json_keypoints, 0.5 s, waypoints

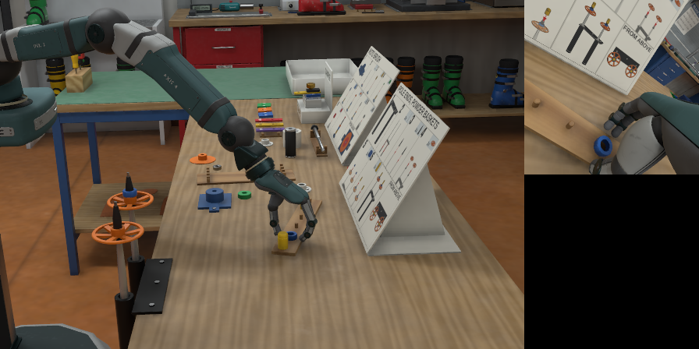R 732 -310 24, 0 0 -100, 90 -44 0, 44, tips 15 17 124, 24 77 125, 6 76 126. Base. Camera 644 -1673 631, 2 94 -33, 100 -3 -2
{"arm": {"points": [732.1, -310.2, 144.4, 703.2, -296.5, 24.3, 761.2, -324.5, 24.4], "thumb": [15.1, 17.0, 124.4], "index": [24.3, 76.5, 125.4], "middle": [6.3, 76.4, 125.7]}, "base": [0.0, 0.0, 0.000]}

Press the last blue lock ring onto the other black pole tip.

{"arm": {"points": [732.0, -310.3, 144.8, 710.0, -299.8, 24.7, 754.4, -321.2, 24.8], "thumb": [15.2, 25.1, 124.5], "index": [24.3, 68.0, 125.4], "middle": [6.3, 66.2, 125.8]}}
